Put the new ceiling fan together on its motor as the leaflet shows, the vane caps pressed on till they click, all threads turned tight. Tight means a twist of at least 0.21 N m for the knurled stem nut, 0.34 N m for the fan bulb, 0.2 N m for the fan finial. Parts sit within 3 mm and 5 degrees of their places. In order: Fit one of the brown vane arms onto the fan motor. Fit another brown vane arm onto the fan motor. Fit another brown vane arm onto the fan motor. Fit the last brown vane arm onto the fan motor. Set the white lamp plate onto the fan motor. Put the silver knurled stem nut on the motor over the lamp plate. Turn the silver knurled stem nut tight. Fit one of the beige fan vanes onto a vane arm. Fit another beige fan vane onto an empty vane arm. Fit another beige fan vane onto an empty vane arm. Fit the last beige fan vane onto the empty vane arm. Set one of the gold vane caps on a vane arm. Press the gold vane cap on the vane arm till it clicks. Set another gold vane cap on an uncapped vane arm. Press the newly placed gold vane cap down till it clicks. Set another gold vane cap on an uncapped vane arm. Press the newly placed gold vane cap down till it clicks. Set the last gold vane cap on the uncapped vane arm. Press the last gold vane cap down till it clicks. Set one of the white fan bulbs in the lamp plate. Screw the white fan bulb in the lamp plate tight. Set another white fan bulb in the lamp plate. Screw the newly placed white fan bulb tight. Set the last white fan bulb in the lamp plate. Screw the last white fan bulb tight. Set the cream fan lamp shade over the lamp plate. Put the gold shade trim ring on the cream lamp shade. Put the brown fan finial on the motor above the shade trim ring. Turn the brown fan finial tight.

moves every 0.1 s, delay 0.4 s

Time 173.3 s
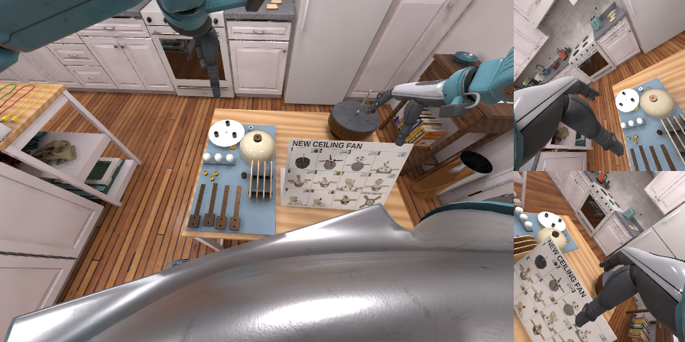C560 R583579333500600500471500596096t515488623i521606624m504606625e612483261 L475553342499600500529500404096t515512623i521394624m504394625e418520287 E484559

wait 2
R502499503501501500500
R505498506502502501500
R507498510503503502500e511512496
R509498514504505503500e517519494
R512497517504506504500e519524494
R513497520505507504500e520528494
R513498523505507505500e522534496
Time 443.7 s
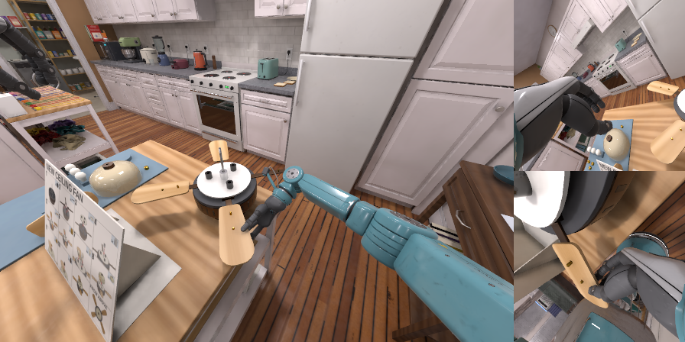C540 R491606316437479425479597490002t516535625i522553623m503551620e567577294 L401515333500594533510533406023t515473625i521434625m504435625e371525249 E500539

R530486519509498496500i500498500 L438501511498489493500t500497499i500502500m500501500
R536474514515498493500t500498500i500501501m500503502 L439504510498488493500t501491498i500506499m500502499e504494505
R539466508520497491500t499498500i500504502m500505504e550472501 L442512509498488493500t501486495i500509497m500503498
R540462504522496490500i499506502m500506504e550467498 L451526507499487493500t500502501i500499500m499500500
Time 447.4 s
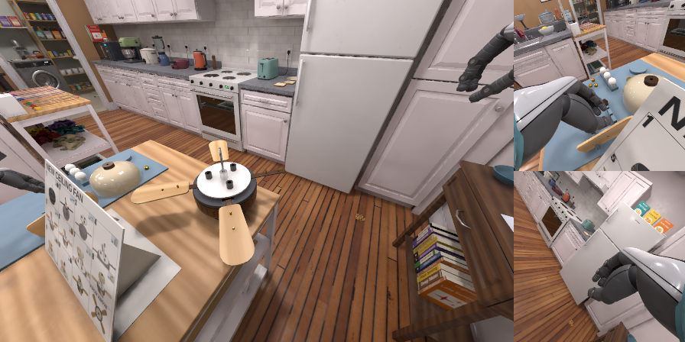C540 R598519334501594534504466594014t515532625i521561625m504562625e631531253 L332597343528589535584495446013t515467625i521439625m504439625e368545246 E500539

L500525500
L500518500
L500509500
hold
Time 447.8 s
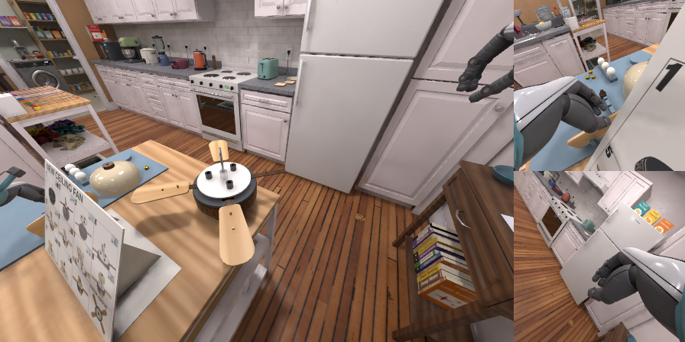C540 R598519334501594534504466594014t515532625i521561625m504562625e631531253 L332609343528590535584495446013t515467625i521439625m504439625e369548249 E500539

hold
hold
L500500500
hold
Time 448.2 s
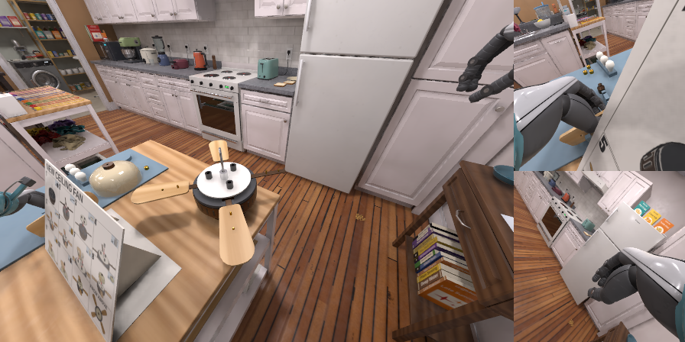C540 R598519334501594534504466594014t515532625i521561625m504562625e631531253 L332616343528590535584495446013t515467625i521439625m504439625e370551251 E500539

hold
Lt502486496i500509497m500509496
Lt502485496
Lt502486496i500509497m500509496
Lt502485494i500509496m500508495
Lt502484493m500508495
hold
Lt502484493
hold
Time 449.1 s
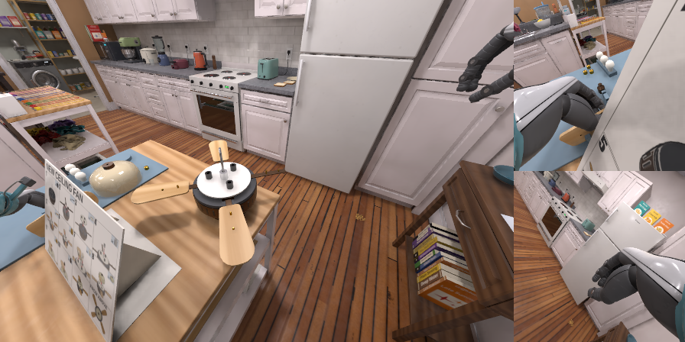C540 R598519334501594534504466594014t515532625i521561625m504562625e631531253 L332616343528590535584495446001t516461623i521445624m504445623e370551251 E500539

hold
L500489500
L500476500
L500457500
L500443500499501501500
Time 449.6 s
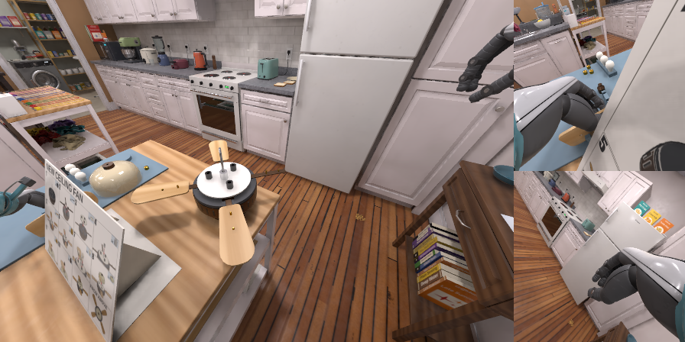C540 R598519334501594534504466594014t515532625i521561625m504562625e631531253 L332616343528590535584495446000t516460623i522445623m504446622e370551251 E500539

L500437500497505506500
L502438502494511511500
L503443502490515516500e502483511
L503447503488518519500
